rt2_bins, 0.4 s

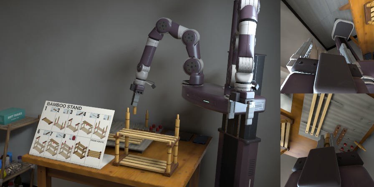R 318 -403 234, 21 -5 -98, -20 -98 1, 19. L 193 353 332, 1 1 -100, 1 -100 -1, 94. Base. Camera 1201 1410 695, -44 -87 -19, -89 44 5

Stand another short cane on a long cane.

0 145 201 154 127 130 168 255 128 128 128 128 128 128 0 128 128 128
